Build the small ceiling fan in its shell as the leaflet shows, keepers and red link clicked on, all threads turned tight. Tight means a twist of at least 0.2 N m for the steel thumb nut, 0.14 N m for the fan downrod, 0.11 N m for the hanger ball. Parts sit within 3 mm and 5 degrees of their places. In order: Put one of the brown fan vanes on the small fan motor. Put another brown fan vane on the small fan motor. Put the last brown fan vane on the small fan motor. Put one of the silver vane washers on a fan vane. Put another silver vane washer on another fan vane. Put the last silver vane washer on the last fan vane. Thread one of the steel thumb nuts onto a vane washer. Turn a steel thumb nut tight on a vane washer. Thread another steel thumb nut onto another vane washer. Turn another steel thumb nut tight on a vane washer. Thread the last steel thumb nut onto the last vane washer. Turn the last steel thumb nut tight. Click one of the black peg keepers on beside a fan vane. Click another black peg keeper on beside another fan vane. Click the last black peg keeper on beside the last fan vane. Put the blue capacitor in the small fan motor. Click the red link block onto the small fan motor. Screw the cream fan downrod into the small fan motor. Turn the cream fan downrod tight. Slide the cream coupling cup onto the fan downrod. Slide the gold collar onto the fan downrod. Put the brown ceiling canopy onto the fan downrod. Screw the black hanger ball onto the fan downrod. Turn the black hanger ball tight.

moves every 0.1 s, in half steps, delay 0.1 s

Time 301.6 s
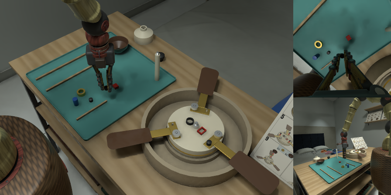C548 R461698442500600501600500509014e430540395

R634482454498492499500
R632482453499492497500
R632480453499492497500
R633480451499492497500
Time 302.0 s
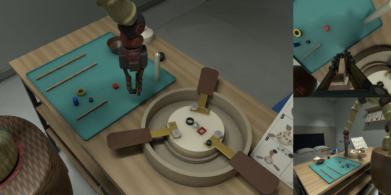C548 R488695433499600500599501514014e443541389

R633480451499492497500
R634482454499492497500
R634482454499492497500
R634480454499492497500
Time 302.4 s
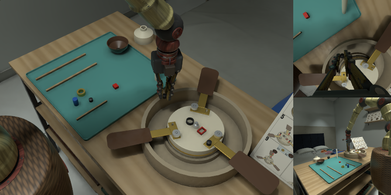C548 R515691424499600500598501520014e456545384

R628482453499492497500
R613492458499494497500
R591508466499494497500
R555522480
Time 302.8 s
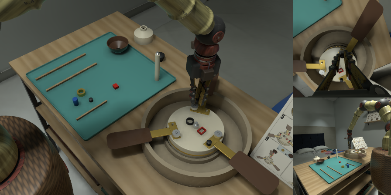C548 R541689415499600500597501525014e469552379

R521528492
R500518500
R496504500501500498500
hold
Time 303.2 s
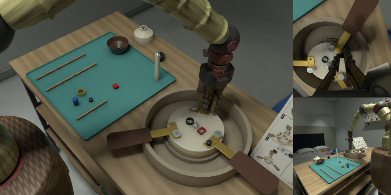C548 R549694412500600500596500527014e474557379

R498498499
hold
hold
R496498500
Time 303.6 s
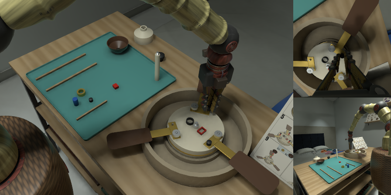C548 R549694413500600500596500527014e474557379

R495496502
hold
hold
hold
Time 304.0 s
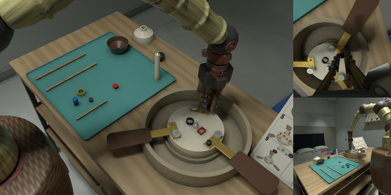C548 R548694413500600500596500527014e474557379

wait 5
R497496497
hold
hold
hold
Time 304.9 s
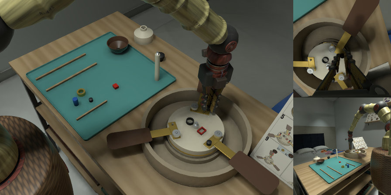C548 R548694413500600500596500527014e474557379

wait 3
R497500501
R497502501
R496506500
R498506499
R498508499
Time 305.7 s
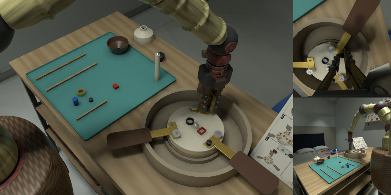C548 R548695413500600500596500527014e474558379

R498508499
hold
R498500499
hold
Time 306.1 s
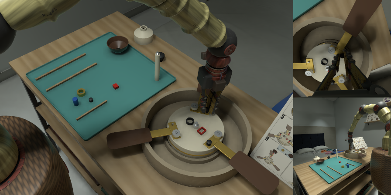C548 R548697413500600500596500527014e475559379

hold
R498498499500500500511
hold
hold
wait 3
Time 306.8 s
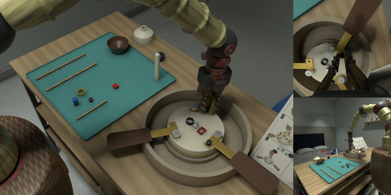C548 R548697413500600500596500527017e475559379

hold
hold
hold
hold
R498488499
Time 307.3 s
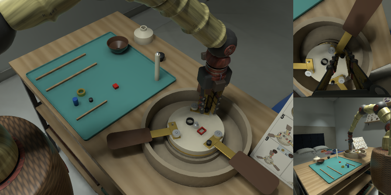C548 R548697413500600500596500527025e475559379

R498478499
R498476499
R496482498
R496490498
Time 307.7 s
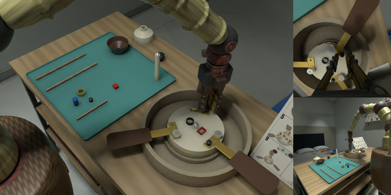C548 R548694413500600500596500527025e474557379

hold
R498496499
hold
R498496499500500500475
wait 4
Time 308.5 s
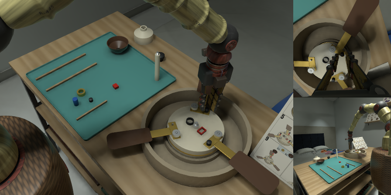C548 R548693413500600500596500527025e473557379

hold
hold
hold
hold
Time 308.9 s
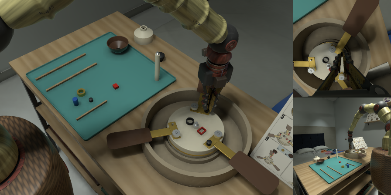C548 R548693413500600500596500527001e474557379

hold
hold
R502498501
R504502500
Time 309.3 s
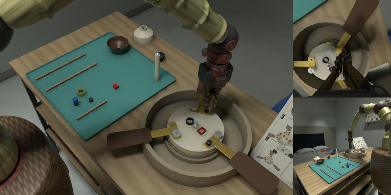C548 R548693413500600500596500527000e474557379

R504510500
R500516500
R498520499
R498526499
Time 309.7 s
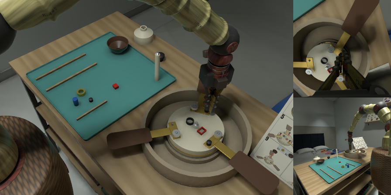C548 R549695413500600500596500527000e475559379

R498534499
R498542499
R498542499
hold
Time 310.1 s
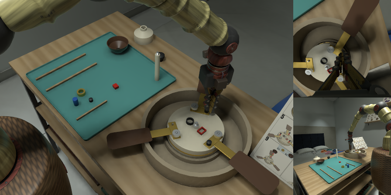C548 R549695413500600500596500527000e476560380

hold
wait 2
R496524498
R496508498
R496496498
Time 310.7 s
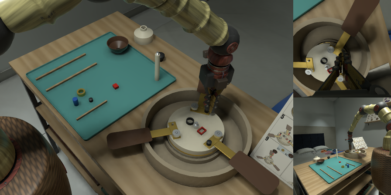C548 R549695413500600500596501527000e476561380

R496486498
R495484498
hold
R495490498
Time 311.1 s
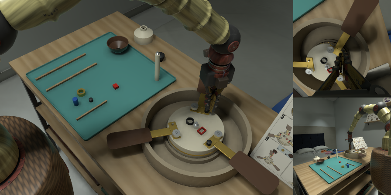C548 R550694413499600499596501527000e475558379

hold
R498496499500500500525
hold
hold
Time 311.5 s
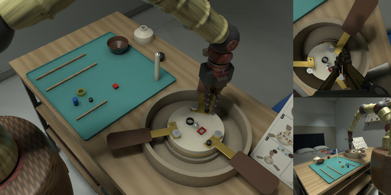C548 R549694413500600500596500527000e474558379

hold
hold
hold
hold
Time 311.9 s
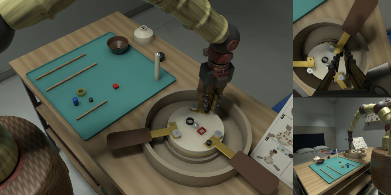C548 R549693413500600500596500527020e474558379

hold
R498498499
R494504499
R492512499
R493514497
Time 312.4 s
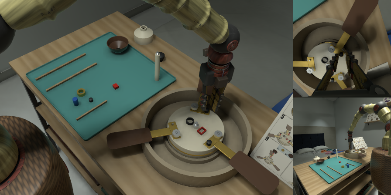C548 R549694413500600500596500527025e474558379

R495514498
hold
hold
hold
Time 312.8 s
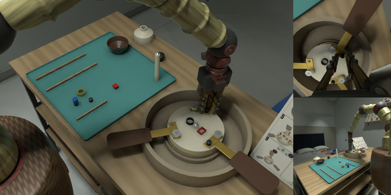C548 R548697413499600500596501527025e475559379

hold
R498498499501500498475
hold
R498496499500500500500
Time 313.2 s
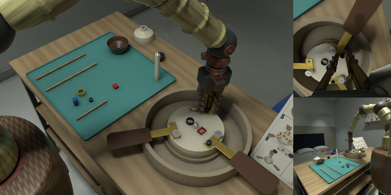C548 R548697413500600500596500527025e475559379

R498496499
hold
hold
hold
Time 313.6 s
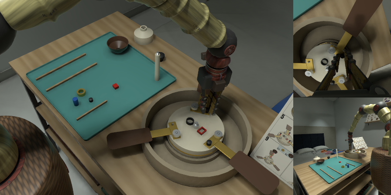C548 R548697413500600500596500527015e475559379

hold
hold
hold
R498494499
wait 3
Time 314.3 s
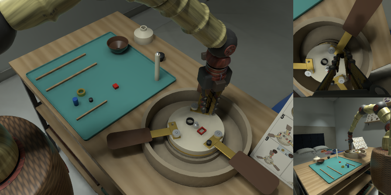C548 R548697413500600500596500527014e475559379

hold
hold
hold
R498494499500500500511
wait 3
R496496498
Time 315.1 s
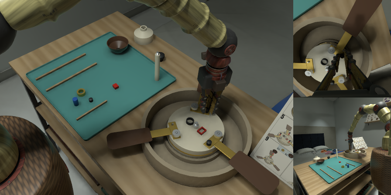C548 R548697413500600500596500527019e475559379

hold
hold
hold
R496472500
R486450502500500500503
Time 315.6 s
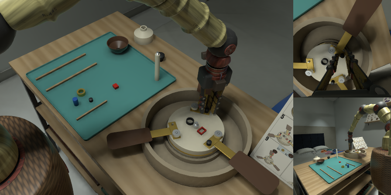C548 R548697413500600500596500527025e475559379

R444452513
R395478524
R368498531
R364506536
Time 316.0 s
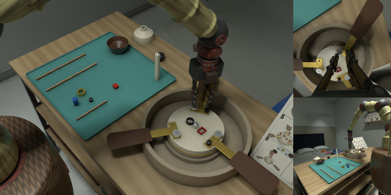C548 R538690415500600500596500527025e466550379

R362514535
R363516534
R363514534
R363514534
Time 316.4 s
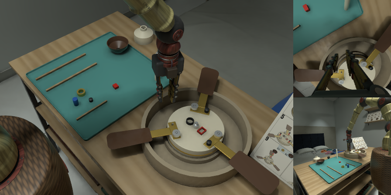C548 R509692423501600500596500527028e453543383

R363512534
R363514534
R363514534
R364514532
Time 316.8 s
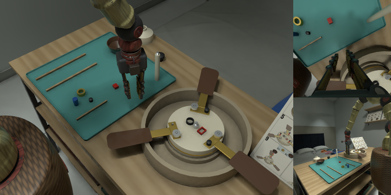C548 R481695430501600499596499527028e439539388

R363512534
R367514533
R382522529
R405530522
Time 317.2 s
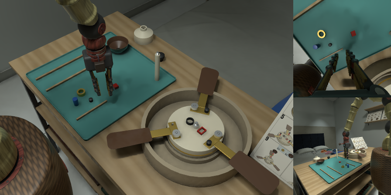C548 R453699438501600499596499527028e426538394

R444534513
R478532506
R497520501
hold
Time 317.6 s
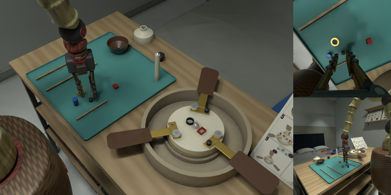C548 R440706441501600499596500527028e421542400

hold
hold
hold
R501498498
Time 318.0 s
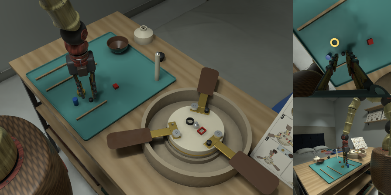C548 R440707441500600500596500527028e421542400

R503498499
hold
hold
hold
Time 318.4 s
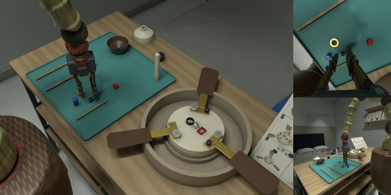C548 R440707441500600500596500527028e421542401

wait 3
R504504495
R507512494
R504520495
R503522499
R501520498
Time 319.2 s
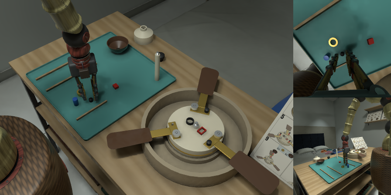C548 R441710441500600499596500527028e423544402

R499514497
R499506497
hold
hold
